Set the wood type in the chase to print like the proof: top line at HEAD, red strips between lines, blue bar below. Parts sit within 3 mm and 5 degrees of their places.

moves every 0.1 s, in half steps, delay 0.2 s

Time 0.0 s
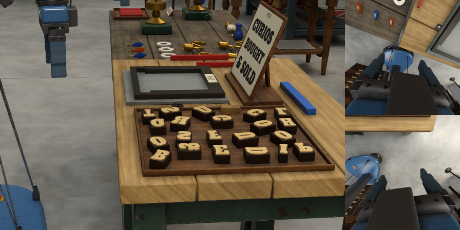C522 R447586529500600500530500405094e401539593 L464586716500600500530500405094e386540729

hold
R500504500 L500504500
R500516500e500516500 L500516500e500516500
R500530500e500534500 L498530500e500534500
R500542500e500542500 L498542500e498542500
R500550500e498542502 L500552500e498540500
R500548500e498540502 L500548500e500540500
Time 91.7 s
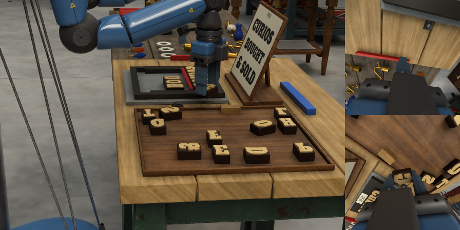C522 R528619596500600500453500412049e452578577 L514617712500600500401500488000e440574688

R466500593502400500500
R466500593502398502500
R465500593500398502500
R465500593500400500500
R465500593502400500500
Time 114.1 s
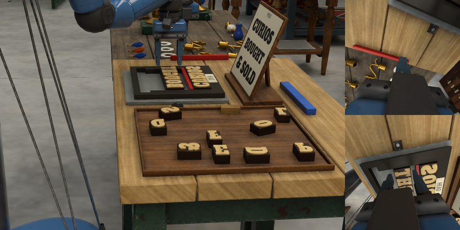C522 R504622667500600500599500511054e457572603 L515618713500600500405500469000e440574688

R509494383500502500500 L506512513500418500509
R510498373 L506512513500418500500
R510500373498502500500 L506514513500418500505
R510500373 L505514515500418500500
R512500372498502500503 L505512515500420500500
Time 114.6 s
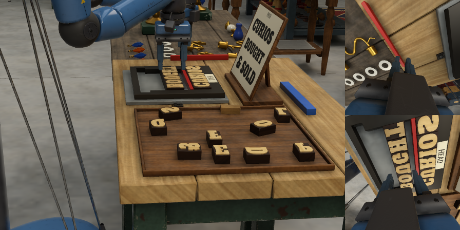C522 R506619638500600501599500510054e450577587 L517622717500600500455500411022e442573690

R512502372 L504508512500438500500
R510502373498502498500 L503504506500460500500
R510500373 L502502502500480500500
R511500370498502500500 L500500500500494500503
R512500372 L500500500
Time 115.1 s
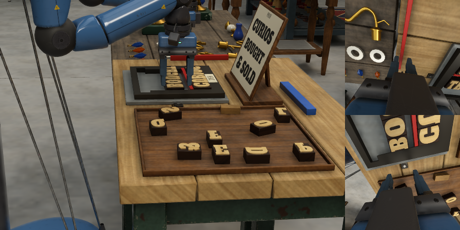C522 R509619603500600501600500508057e439580574 L518625720500600499510499401022e443572691

R512502372498502500500
R512502372
R511500370498502498500
R513500370498504498500
R513502370498502500503
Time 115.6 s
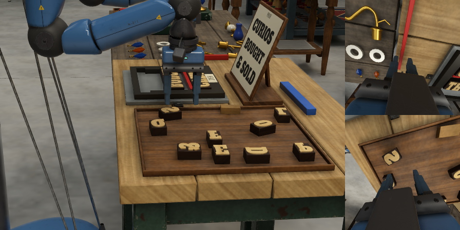C522 R512619568500600501600500506057e435580573 L518625720500600499511499401025e444572691

R511504370498502500500
R510508377
R509514403
R506518436
R503512467
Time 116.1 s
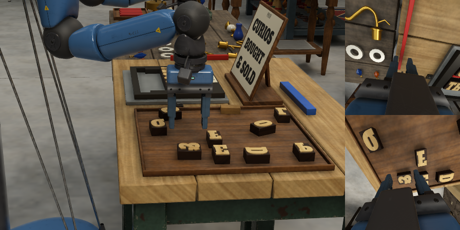C522 R516620534500600501600500504060e445579569 L518625720500600499511499401025e444572691

hold
hold
hold
L500478500
L498462500
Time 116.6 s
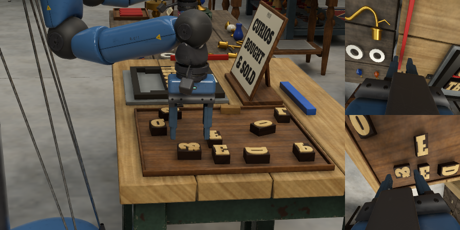C522 R516622528500600500600500504060e448579566 L518625720500600499511499401025e444572691

L494484501
L490516502
L490524504
L492518503
L496510503
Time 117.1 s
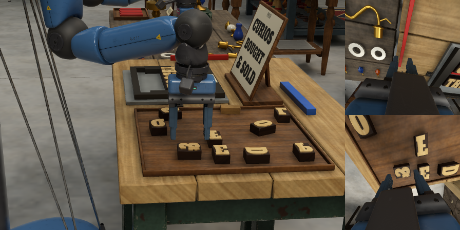C522 R516622528500600500600500504060e448579566 L516623721500600499511499401025e443572691

hold
L500500500
hold
L500500500
hold
L500502500
L500516500
L500532498
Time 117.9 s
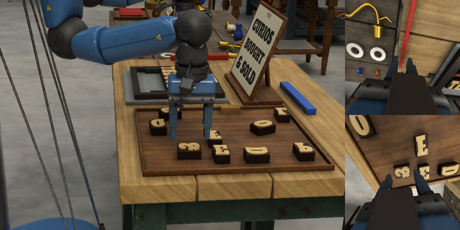C522 R516622528500600500600500504060e448579566 L516625721500600499511499401025e442573691

L498536498
L500530500502500500475
L500518500
L500506500500500500500
hold
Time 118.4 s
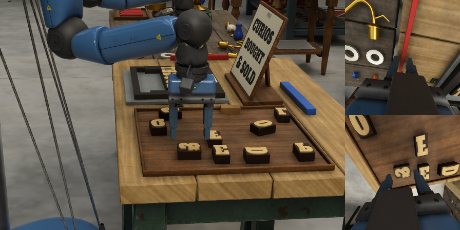C522 R516622528500600500600500504060e448579566 L516632721500600500511500401025e442573691

hold
hold
hold
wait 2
L500470500
L497442496500502500500
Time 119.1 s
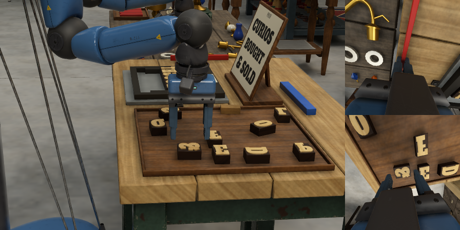C522 R516622528500600500600500504060e448579566 L516633721500600500511500401009e442573691

L493438485500510500500
L487448470500522500500
L480466451500536500500
L475484435500546500500
L474494429500550502500
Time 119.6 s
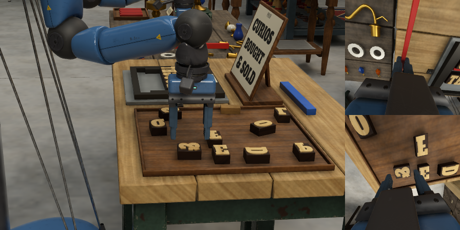C522 R516622528500600500600500504060e448579566 L514621718500600500503500400009e440574689

L474498429498552502500
L475500431498552500500
L475502431500550500500
L473500432500550500500
L473500432498550500500
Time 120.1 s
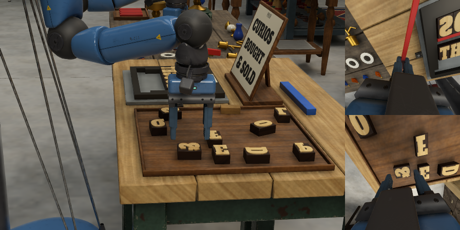C522 R516622528500600500600500504060e448579566 L507619699500600500456500410009e431577682

L475500431498550500500
L475500431500550500500
L473500432500550500500
L475500431498550500500
L475502431498552500500
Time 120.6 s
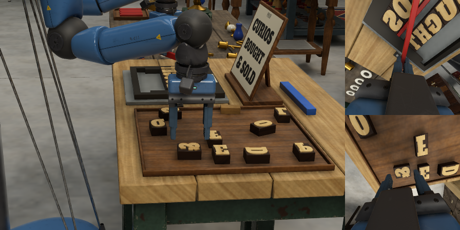C522 R516622528500600500600500504060e448579566 L500619679500600501419500442009e422579678

L475506433500550500500
L479510449500536500500
L487510468498522500500
L493508485498512500500
L499506496
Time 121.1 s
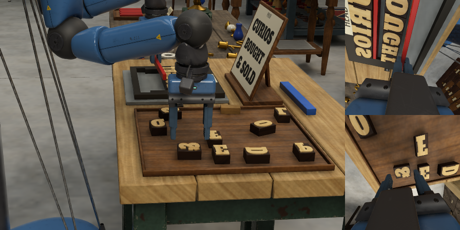C522 R516622528500600500600500504060e448579566 L494620661500600501401500483009e417579676

L500504500
hold
hold
hold
hold
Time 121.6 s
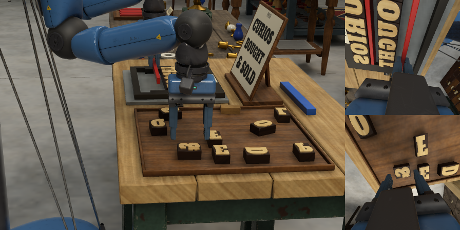C522 R516622528500600500600500504060e448579566 L493622659500600500401500489009e416580676

L500512500496500501500
L500524500494500499500
L500526502494500499500
L500520502496500499500
L499510504
L499504508
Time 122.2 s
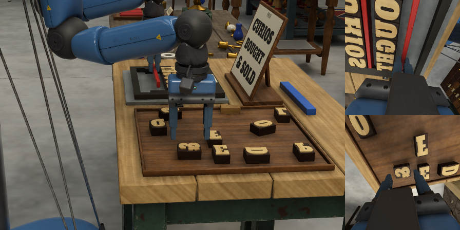C522 R516622528500600500600500504060e448579566 L493626659500600496401500489009e415580676

L499506506502500500500
L501512504506500501500
L500514502506500501500
L500512502506500501500
hold
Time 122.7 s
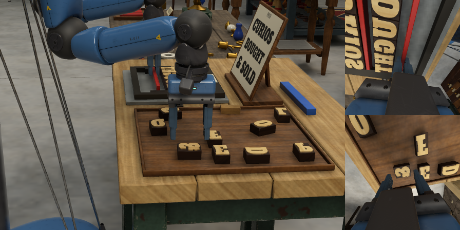C522 R516622528500600500600500504060e448579566 L493629660500600498401500489009e415580676

hold
hold
L500500500
hold
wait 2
L500500500500500500510
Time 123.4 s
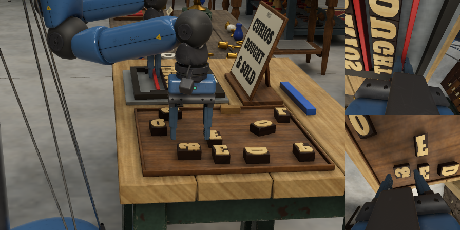C522 R516622528500600500600500504060e448579566 L493630660500600500401500489009e415580676

L500500500500500500506
hold
hold
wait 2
L500492500
L498472502
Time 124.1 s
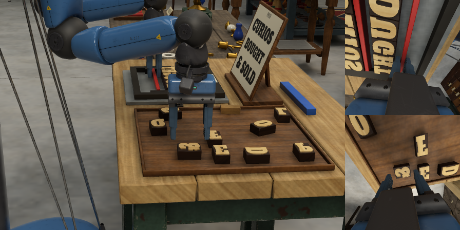C522 R516622528500600500600500504060e448579566 L493630660500600500401500489015e415580676

L495464493
L484476466
L479492445500500500485
L482506438
L487516447
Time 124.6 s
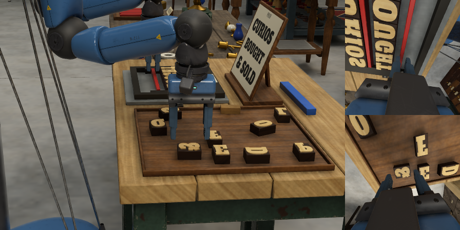C522 R516622528500600500600500504060e448579566 L491625657500600500401500489015e415580676

L495528468
L506530487
L526518500
L541504503
L541500503
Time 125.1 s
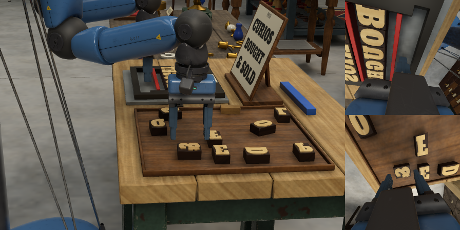C522 R516622528500600500600500504060e448579566 L489630645500600500401500489000e415580675

L533500505
L523498502
L512498502
hold
L498500500
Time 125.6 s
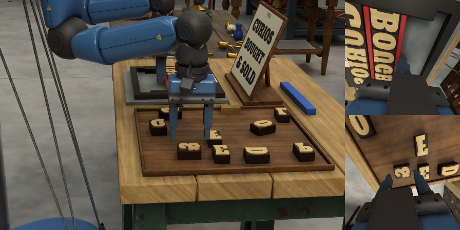C522 R516622528500600500600500504060e448579566 L499630646500600500401500489000e423579673

L492498499
L486490500
L486470498
L489458498
L494470499
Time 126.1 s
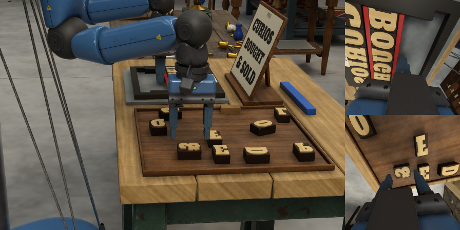C522 R516622528500600500600500504060e448579566 L497630647500600500401500489000e422579673

L498488500
hold
hold
L500498500
hold
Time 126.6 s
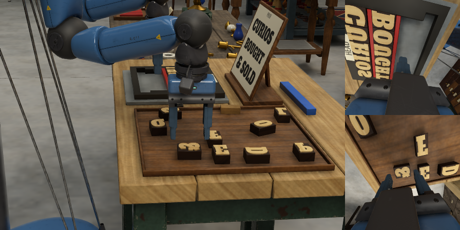C522 R516622528500600500600500504060e448579566 L496623646500600500401500489000e422579673

R500506498 L502494510
R500522498 L505482534
R500534500 L512474561
R500536500 L519482592
R500530500500500500482 L522492612
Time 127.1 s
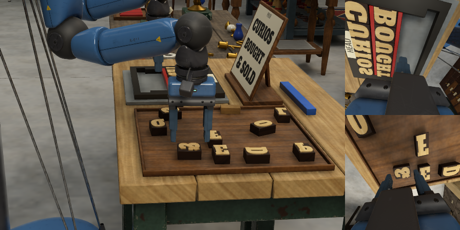C522 R516624528500600500600500504060e447579566 L497621650500600500401500489000e422579674

R500516500 L523498618
L523500618
L523500618
L523498618
L523494618
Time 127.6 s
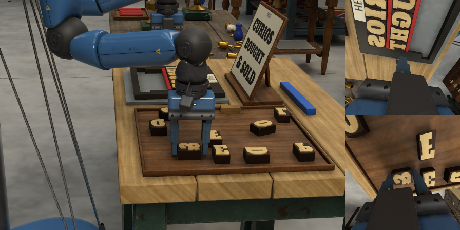C522 R516631528500600500600500504049e447579566 L502619679500600499401500489000e425579678

L522492608
R500500500500500500490 L517494580
L510496549
L504498522
hold
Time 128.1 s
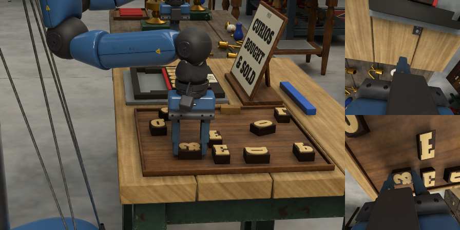C522 R516631528500600500600500504049e447579566 L508618708500600499401500489000e433576685

hold
hold
R500470502
R499444506500504500500
R494446525500522500500
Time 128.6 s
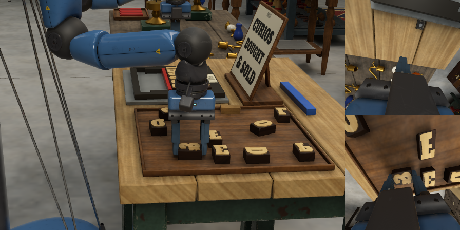C522 R516631528500600500600500504049e447579566 L508617711500600500401500489000e434576686

R488460549500544500500
R483478572500564500500
R480490590500580500500
R479496597502586500500
R479498595502584500500
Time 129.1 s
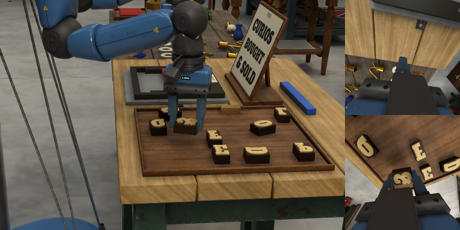C522 R514619538500600500596499473049e443579570 L508617711500600500401500489000e434576686

R479500593502584502500
R479502593502584502500
R479502593502584500500
R479500593502582500500
R478500591502582500500
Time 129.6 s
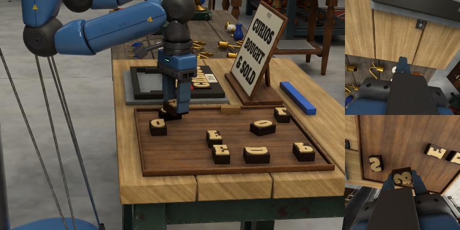C522 R508619564500600499546499411049e431580573 L508617711500600500401500489000e434576686

R480500590502580500500
R480502590502580500500
R480502590502582500500
R480500590502582500500
R482500590502580502500
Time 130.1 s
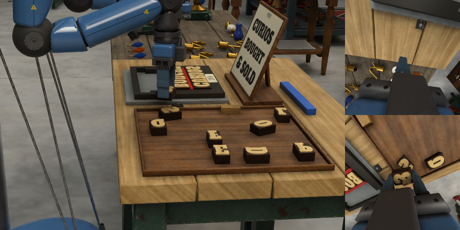C522 R502619589500600499470499404049e427579571 L508617711500600500401500489000e434576686

R480502590502580502500
R481502594502582500500
R481504592502582500500
R484506574502566500500
R490510552502546500500
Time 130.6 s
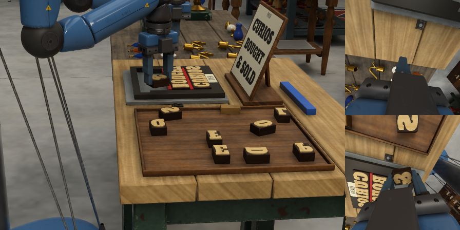C522 R496619615500600499412500453049e433580571 L508617711500600500401500489000e434576686

R496508527502524502500
R499504508
hold
hold
hold
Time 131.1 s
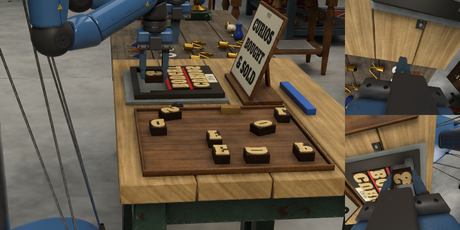C522 R494621627500600500401500489049e436580574 L508617711500600500401500489000e434576686

R500520500
R498538500
R500534498
R499524496500500498500
R499516494
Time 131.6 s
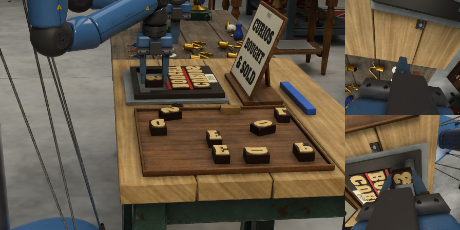C522 R494625627499600500401499488049e436580573 L508617711500600500401500489000e434576686

R501510494500500500510
R501504496500500500505
hold
hold
hold
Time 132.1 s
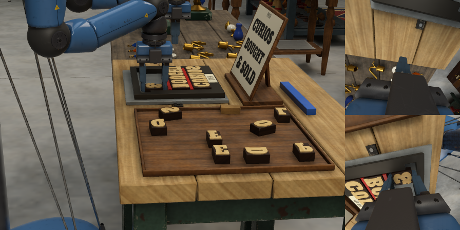C522 R494629626500600500401500488049e435580572 L508617711500600500401500489000e434576686

hold
hold
hold
hold
R500472500 L493498530
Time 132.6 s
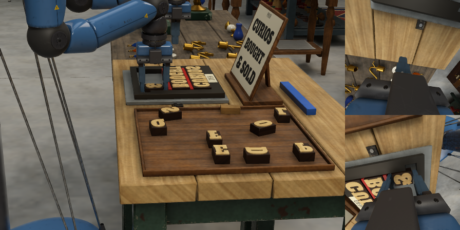C522 R494630625500600500401500488054e435580572 L508617711500600500401500489000e434576686

R503448495500502500500 L487498555
R516452483500508500500 L485500555
R531468465500514500503 L489500542
R548482444500520500500 L496498523
R560490431498526500500 L499498506
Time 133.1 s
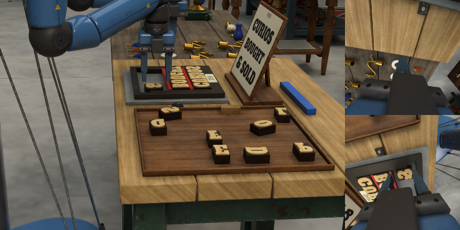C522 R496621623500600500400500493054e436580573 L505617721500600500401500489000e434576688

R551496441498522500500
R534500460500514500500
R515500481500508500500 L500500500
R503500495
hold
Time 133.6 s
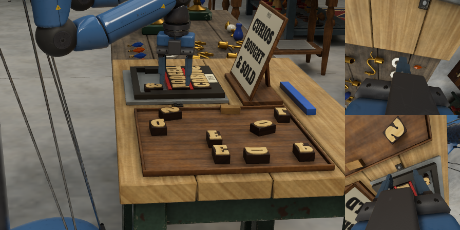C522 R509619609500600501401500511057e439580575 L505617723500600500401500489000e434576689

hold
hold
hold
B500496504
B501486516
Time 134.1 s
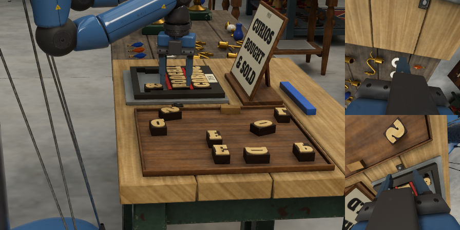C522 R509619608500600500401500511057e439580575 L505617723500600500401500489000e434576689

B503472532
B505460546
B507451554
B507448558
B507449557
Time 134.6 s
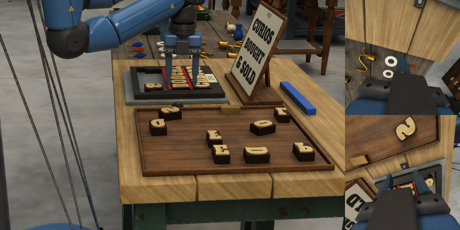C522 R514619608500600500400500500057e447580568 L498617721500600500403500478000e432575682

B506456551
B505466540
B503479526
hold
hold
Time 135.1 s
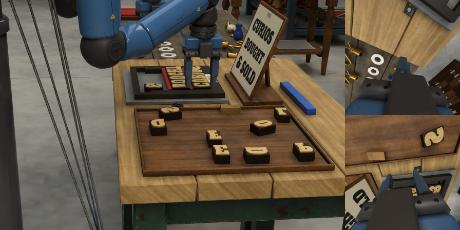C522 R526619606500600500402500481057e468580554 L488617714500600500409500460000e430576662

hold
hold
hold
hold
R522500484500506500500 B500500500
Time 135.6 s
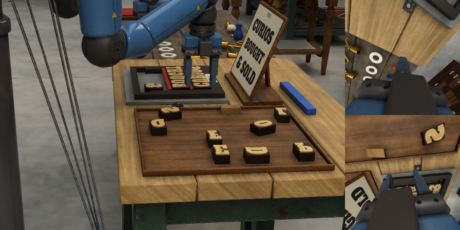C522 R525619607500600500402500480057e469580553 L487617715500600500409500459000e430576661

R544500471500514500500
R568504456500522500500
R583510448500526500503
R570518454500522500500
R547522468500514498500
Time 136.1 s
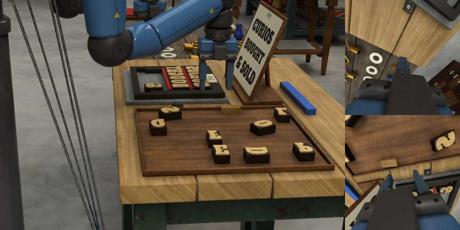C522 R537620599499600500400499493057e472580555 L487617715500600500409500459000e430575661

R524516484500508498500
R505506495
R498502500
hold
hold
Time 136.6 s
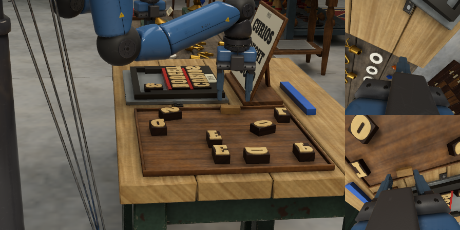C522 R546624594500600501400500503060e476579556 L487617715500600500409500459000e430575661

hold
R495516507500496500500
R490532516500494500500
R492530511
R497522505500498500482
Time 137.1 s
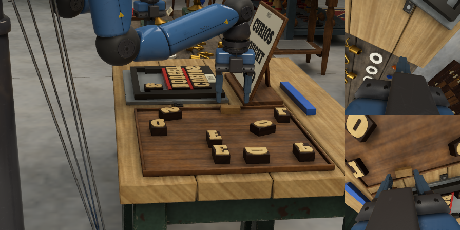C522 R545626595500600500400500501060e476579556 L487617715500600500409500459000e430575661

R500514500
hold
R500500500
hold
hold
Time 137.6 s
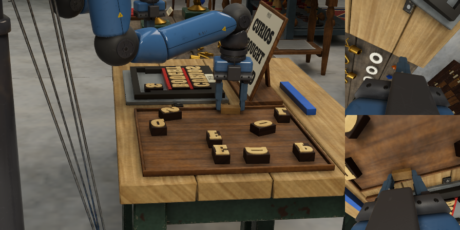C522 R544631596500600500400500500049e475579556 L487617715500600500409500459000e430575661

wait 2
R500470500500500500490
R496444503
R480446515
R458460531498498500500
R433476551498496500500
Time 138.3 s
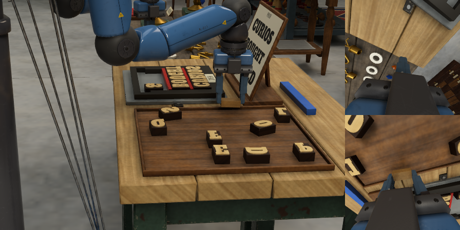C522 R544625596500600501400500500049e476579556 L487617715500600500409500459000e430575661

R416490566500494500500
R406498572502494502500
R406500572502494502500
R406500572500494502500
R406500572500494502500
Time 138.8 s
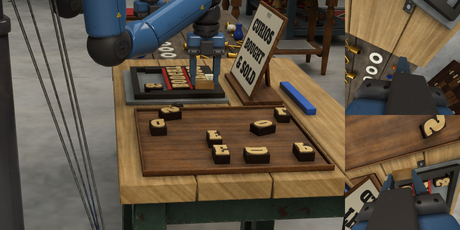C522 R525619611501600500400501496049e471580555 L487617715500600500409500459000e430576661

R406502572500494502500
R410506569500494502500
R430506554502494502500
R455508536
R479508518
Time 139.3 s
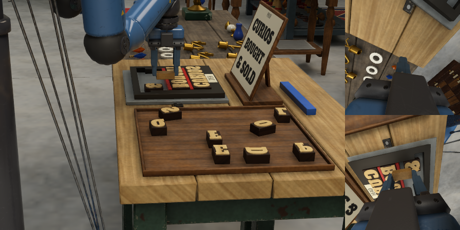C522 R499619631500600499401500490049e470579559 L487617715500600500409500459000e430575661

R495506505
hold
hold
hold
hold
